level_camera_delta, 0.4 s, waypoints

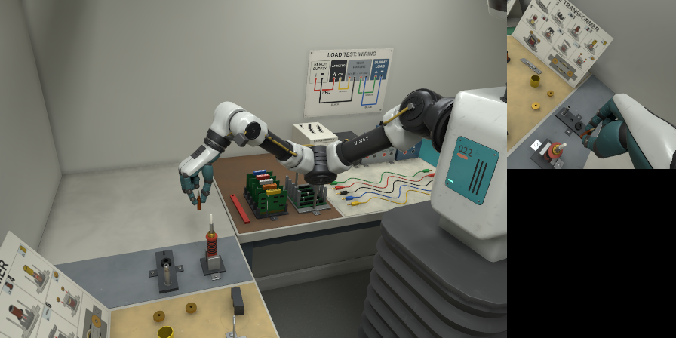R -129 493 808, 3 100 -8, -89 -1 -45, 0, tips 15 35 125, 16 56 126, 7 45 67, -10 41 60, -22 40 54. Base. Camera 705, 1 45 89, 100 -3 0

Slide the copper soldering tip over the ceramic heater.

R534499493499500499500t501507498i501493498m500500500r500500501l500500500 B500500500
